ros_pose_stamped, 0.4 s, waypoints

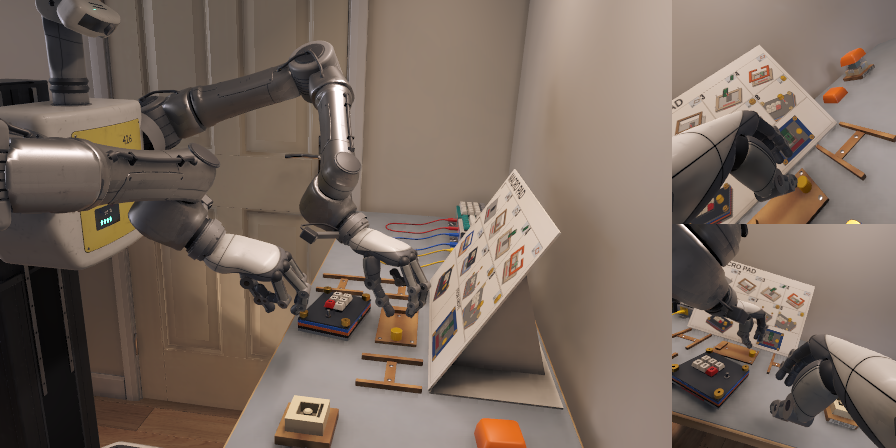R 497 -163 103, 23 33 -92, 97 -12 20, 30, tips 15 28 134, 26 74 135, 7 74 135, -11 44 71. L 677 -57 63, 28 -13 -95, -91 27 -30, 25, tips 15 -30 134, 26 -71 135, 6 -71 135, -11 -43 71. Base. Camera 708 -917 481, -16 94 -30, 98 18 2
right_pose: {position: {x: 0.4967, y: -0.1629, z: 0.1032}, orientation: {x: -0.721, y: -0.662, z: -0.200, w: 0.043}}
right_gripper: {position: 0.0298}
right_thumb: {thumb_x: 0.0148, thumb_y: 0.0277, thumb_z: 0.1345}
right_index: {index_x: 0.0261, index_y: 0.0738, index_z: 0.1354}
right_middle: {middle_x: 0.0068, middle_y: 0.0736, middle_z: 0.1352}
right_ring: {ring_x: -0.0107, ring_y: 0.0436, ring_z: 0.0710}
left_pose: {position: {x: 0.6770, y: -0.0569, z: 0.0633}, orientation: {x: -0.587, y: 0.794, z: -0.137, w: 0.073}}
left_gripper: {position: 0.0247}
left_thumb: {thumb_x: 0.0152, thumb_y: -0.0300, thumb_z: 0.1342}
left_index: {index_x: 0.0256, index_y: -0.0711, index_z: 0.1352}
left_middle: {middle_x: 0.0064, middle_y: -0.0708, middle_z: 0.1353}
left_ring: {ring_x: -0.0109, ring_y: -0.0431, ring_z: 0.0712}
base: {forward: 0.0000, left: 0.0000, turn_left: 0.000}

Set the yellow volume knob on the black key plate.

right_pose: {position: {x: 0.4968, y: -0.1632, z: 0.1029}, orientation: {x: -0.721, y: -0.662, z: -0.200, w: 0.043}}
right_gripper: {position: 0.0294}
right_thumb: {thumb_x: 0.0149, thumb_y: 0.0276, thumb_z: 0.1344}
right_index: {index_x: 0.0260, index_y: 0.0738, index_z: 0.1354}
right_middle: {middle_x: 0.0069, middle_y: 0.0737, middle_z: 0.1352}
right_ring: {ring_x: -0.0106, ring_y: 0.0436, ring_z: 0.0711}
left_pose: {position: {x: 0.6729, y: -0.0582, z: 0.0465}, orientation: {x: -0.585, y: 0.811, z: -0.005, w: 0.003}}
left_gripper: {position: 0.0244}
left_thumb: {thumb_x: 0.0149, thumb_y: -0.0300, thumb_z: 0.1342}
left_index: {index_x: 0.0254, index_y: -0.0711, index_z: 0.1359}
left_middle: {middle_x: 0.0064, middle_y: -0.0709, middle_z: 0.1354}
left_ring: {ring_x: -0.0109, ring_y: -0.0431, ring_z: 0.0713}
base: {forward: -0.0001, left: 0.0000, turn_left: 0.000}
